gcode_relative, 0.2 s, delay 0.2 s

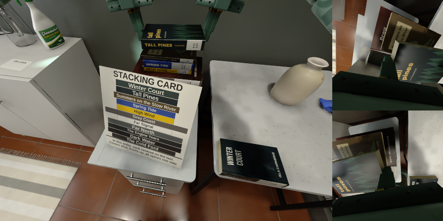R 659 -41 1009, 0 15 -99, 7 -99 -15, 0. L 642 149 1006, 2 -16 -99, 9 -98 16, 0. Base. Head 9 52. Camera 227 11 1186, 61 9 -78, 15 -99 0

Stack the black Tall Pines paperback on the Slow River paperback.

M100 (base) 4.2 8.5 -0.6
